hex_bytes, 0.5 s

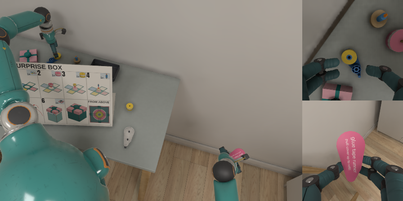R 404 975 338, 45 77 45, 49 21 -85, 27, tips 0 -23 145, 12 24 146, -12 18 146. L -434 1020 925, 1 100 1, 36 0 -93, 45, tips 0 32 129, 12 -31 131, -12 -31 131. Base. Camera 1077, 6 85 53, 100 -8 0

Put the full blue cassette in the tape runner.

800800800800800800E6A8008008008008008008008008007FF7BA8F57F38048109BB80081B80D8007ED80F8007E780E800800800
